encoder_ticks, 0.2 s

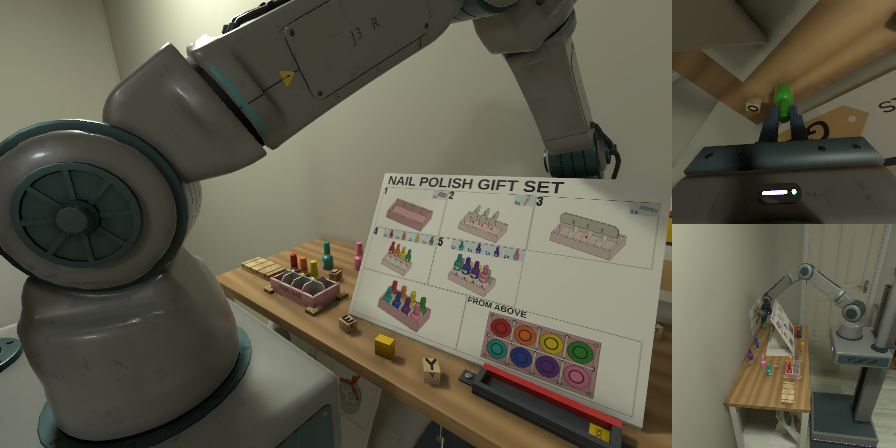R joints 27 54 13 79 -30 35 33, 686 -252 80, 22 -20 -95, 53 84 -6, 15. Torso joints 604. Base. Camera 19 -290 341, 67 69 -27, 71 -70 -6
2360,2664,2192,2945,1707,2443,2426,15,604,0,0,2048

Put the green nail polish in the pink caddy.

2260,2624,2107,3003,1691,2435,2568,0,604,0,0,2048
